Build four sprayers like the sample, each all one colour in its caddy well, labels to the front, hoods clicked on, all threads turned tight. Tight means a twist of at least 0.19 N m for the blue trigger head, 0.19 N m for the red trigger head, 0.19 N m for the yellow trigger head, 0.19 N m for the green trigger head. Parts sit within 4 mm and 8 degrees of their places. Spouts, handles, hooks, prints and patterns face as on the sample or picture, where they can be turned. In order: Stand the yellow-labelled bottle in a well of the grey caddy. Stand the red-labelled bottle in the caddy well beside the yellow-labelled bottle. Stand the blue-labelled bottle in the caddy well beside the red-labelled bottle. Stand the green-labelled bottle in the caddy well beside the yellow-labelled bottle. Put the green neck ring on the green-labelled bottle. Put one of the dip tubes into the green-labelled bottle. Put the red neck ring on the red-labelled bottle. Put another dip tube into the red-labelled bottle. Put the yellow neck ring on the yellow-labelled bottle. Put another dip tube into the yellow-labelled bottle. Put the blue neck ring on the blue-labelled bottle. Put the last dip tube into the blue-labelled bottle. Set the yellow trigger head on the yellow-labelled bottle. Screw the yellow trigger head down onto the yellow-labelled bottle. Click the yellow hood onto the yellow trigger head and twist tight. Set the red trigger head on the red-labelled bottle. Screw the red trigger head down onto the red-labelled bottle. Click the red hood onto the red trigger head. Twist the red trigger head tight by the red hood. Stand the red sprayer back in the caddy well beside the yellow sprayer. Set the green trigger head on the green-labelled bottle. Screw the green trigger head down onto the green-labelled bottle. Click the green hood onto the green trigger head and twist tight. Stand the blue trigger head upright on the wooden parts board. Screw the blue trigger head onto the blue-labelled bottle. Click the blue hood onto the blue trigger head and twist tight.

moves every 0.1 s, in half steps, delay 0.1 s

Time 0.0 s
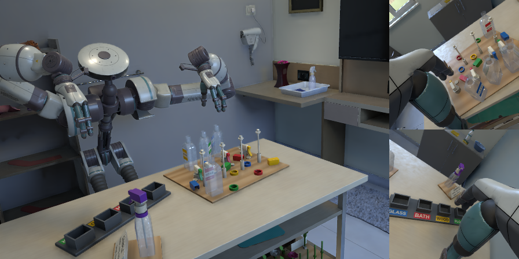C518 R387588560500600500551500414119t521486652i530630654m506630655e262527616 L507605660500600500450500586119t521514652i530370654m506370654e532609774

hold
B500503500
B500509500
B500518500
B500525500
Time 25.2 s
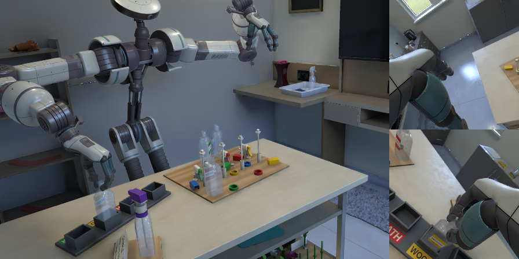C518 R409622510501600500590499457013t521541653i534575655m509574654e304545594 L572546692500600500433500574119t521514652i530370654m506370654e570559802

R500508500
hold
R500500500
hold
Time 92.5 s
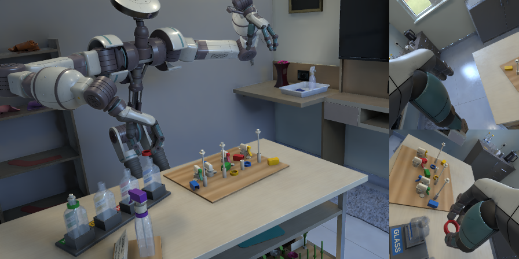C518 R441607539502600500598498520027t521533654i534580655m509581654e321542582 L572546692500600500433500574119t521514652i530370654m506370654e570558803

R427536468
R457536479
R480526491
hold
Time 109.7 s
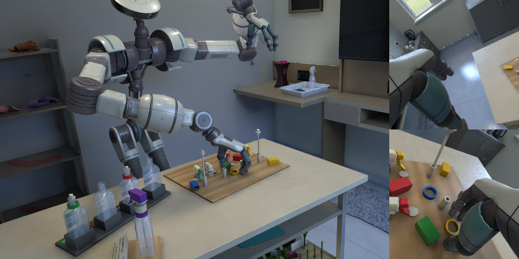C518 R522655586500600501599500487046t521524654i534591655m509591655e391561567 L572546692500600500433500574119t521514652i530370654m506370654e570558803

Rt500510500i500491500m500491500
Rt500513500i500490500m500490500
Rt500507499i500494500m500495500
Rt500508499i500495500m500495500
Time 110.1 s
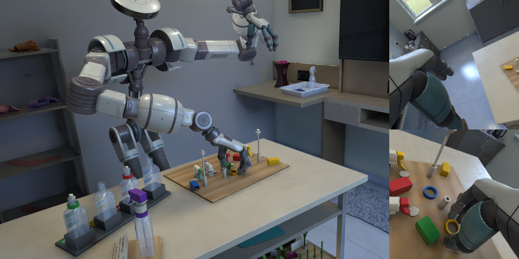C518 R522655586500600501599500487032t521530654i534582655m509582655e391560567 L572546692500600500433500574119t521514652i530370654m506370654e570558803

Rt500506498i500498499m500499499
Rt501508498i500498499m500498499
hold
Ri499497499
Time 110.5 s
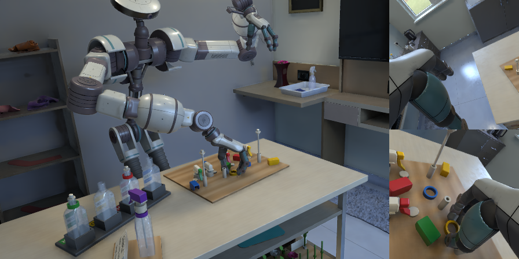C518 R522655586500600501599500487028t521532654i534580655m509580654e392560567 L572546692500600500433500574119t521514652i530370654m506370654e570558803

Rm500497499
hold
hold
hold
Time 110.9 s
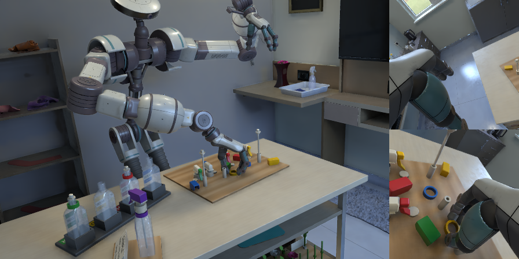C518 R522655586500600501599500487028t521532653i533580654m509580654e392560567 L572546692500600500433500574119t521514652i530370654m506370654e570558803

R502478500
R502450500e494470496
R502420498e490452494
R496406498e484446494
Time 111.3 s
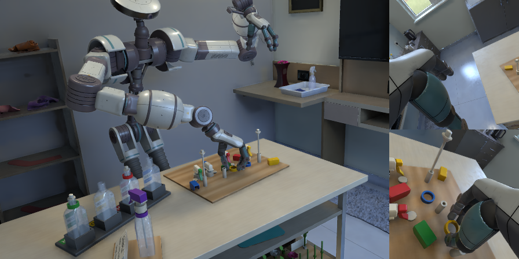C518 R523648586500600501599500487028t521532653i533580654m509580654e391558566 L572546692500600500433500574119t521514652i530370654m506370654e570558803

R482400490e470446495
R467400477500498502500e452446497
R443410461502496502500e428450498
R423420448502492500500e410458504
